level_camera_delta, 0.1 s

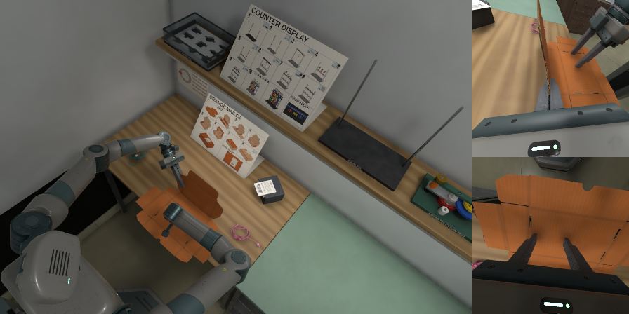R -87 1470 580, 14 98 15, -77 1 64, 70. L -116 1428 793, 45 60 -66, -61 -34 -72, 2. Base. Camera 2308, 9 82 57, 99 -11 0

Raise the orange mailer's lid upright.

R501509499499500500500 L501500498500500500501 B500500500
